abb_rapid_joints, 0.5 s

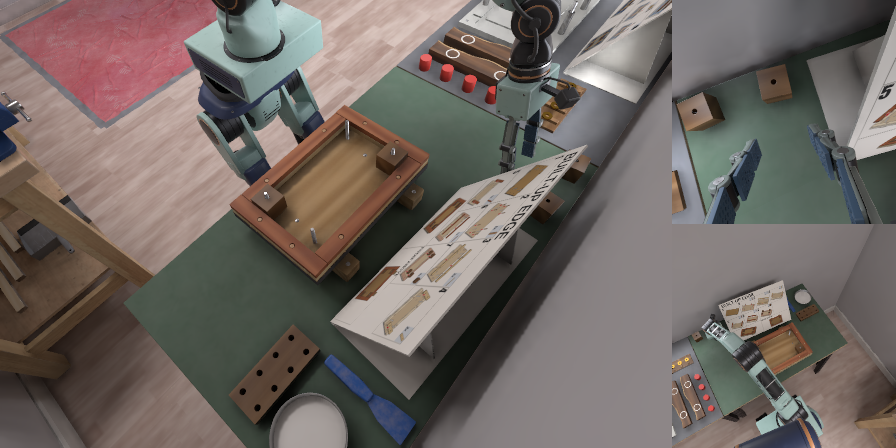R joints -13 43 1 83 -12 37 28, 675 128 97, 31 -3 -95, -10 -100 0, 64. Torso joints 389. Base. Camera 734 -465 706, -35 34 -87, 75 66 -5
MoveAbsJ [-12.9,43.3,1.4,82.9,-11.8,37.2,27.6], vmax, fine, tool0;
g_MoveTo 64.1;
Set_torso [388.8];
Set_base [0.0,0.0,0.0];

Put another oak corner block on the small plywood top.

MoveAbsJ [-10.2,57.4,2.1,58.6,-10.8,45.4,23.7], vmax, fine, tool0;
Set_base [0.0,0.1,0.0];
